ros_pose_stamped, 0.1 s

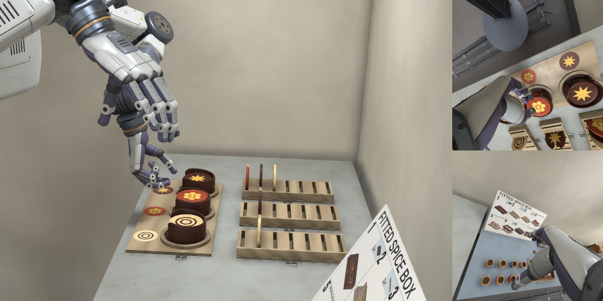R 586 -215 1217, 0 0 -100, 100 0 0, 96, tips 15 -12 123, 21 106 124, 4 106 125, -13 107 122, -28 104 102. L 331 304 906, 70 45 -56, 40 40 82, 16, tips 15 -31 124, 24 -62 125, 6 -62 125, -10 -40 65, -21 -39 59. Base. Camera 1105 -1005 1511, -40 85 -33, 90 44 2
right_pose: {position: {x: 0.5862, y: -0.2154, z: 1.2169}, orientation: {x: 0.707, y: 0.707, z: 0.000, w: 0.000}}
right_gripper: {position: 0.0960}
right_thumb: {thumb_x: 0.0150, thumb_y: -0.0120, thumb_z: 0.1231}
right_index: {index_x: 0.0211, index_y: 0.1056, index_z: 0.1242}
right_middle: {middle_x: 0.0040, middle_y: 0.1063, middle_z: 0.1253}
right_ring: {ring_x: -0.0125, ring_y: 0.1067, ring_z: 0.1216}
right_little: {little_x: -0.0281, little_y: 0.1044, little_z: 0.1022}
left_pose: {position: {x: 0.3312, y: 0.3043, z: 0.9064}, orientation: {x: 0.375, y: 0.800, z: 0.397, w: 0.250}}
left_gripper: {position: 0.0157}
left_thumb: {thumb_x: 0.0151, thumb_y: -0.0315, thumb_z: 0.1242}
left_index: {index_x: 0.0241, index_y: -0.0620, index_z: 0.1255}
left_middle: {middle_x: 0.0060, middle_y: -0.0623, middle_z: 0.1252}
left_ring: {ring_x: -0.0097, ring_y: -0.0404, ring_z: 0.0647}
left_little: {little_x: -0.0214, little_y: -0.0387, little_z: 0.0586}
base: {forward: 0.0000, left: 0.0000, turn_left: 0.000}

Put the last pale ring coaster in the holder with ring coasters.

right_pose: {position: {x: 0.5866, y: -0.2152, z: 1.2165}, orientation: {x: 0.707, y: 0.707, z: 0.000, w: 0.000}}
left_pose: {position: {x: 0.3450, y: 0.3225, z: 0.9221}, orientation: {x: 0.195, y: 0.866, z: 0.399, w: 0.230}}
left_gripper: {position: 0.0154}
left_thumb: {thumb_x: 0.0152, thumb_y: -0.0313, thumb_z: 0.1242}
left_index: {index_x: 0.0241, index_y: -0.0619, index_z: 0.1255}
left_middle: {middle_x: 0.0060, middle_y: -0.0628, middle_z: 0.1249}
left_ring: {ring_x: -0.0097, ring_y: -0.0404, ring_z: 0.0659}
left_little: {little_x: -0.0213, little_y: -0.0388, little_z: 0.0591}
